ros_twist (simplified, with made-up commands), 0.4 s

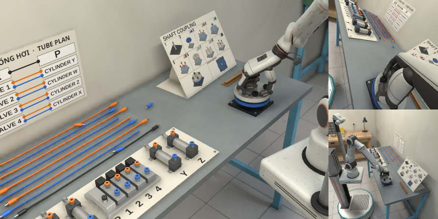R 482 -58 77, 0 0 -100, 56 83 1, 15, tips 26 40 154, 25 90 156, 9 63 99, -14 59 89, -30 58 80. Base. Camera -447 868 880, 73 -39 -56, -50 -87 -4

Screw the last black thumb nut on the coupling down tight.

twist: {linear: {x: 0.000, y: 0.000, z: 0.000}, angular: {x: 0.00, y: 0.00, z: 0.00}}
gripper: {position: 0.005}
thumb: {thumb_x: -0.035, thumb_y: 0.021, thumb_z: 0.000}
index: {index_x: 0.035, index_y: -0.018, index_z: 0.001}
middle: {middle_x: 0.000, middle_y: 0.000, middle_z: 0.000}
ring: {ring_x: 0.000, ring_y: 0.000, ring_z: 0.000}
little: {little_x: 0.000, little_y: 0.000, little_z: 0.000}
cmd_vel: {linear: {x: 0.000, y: 0.000}, angular: {z: 0.000}}
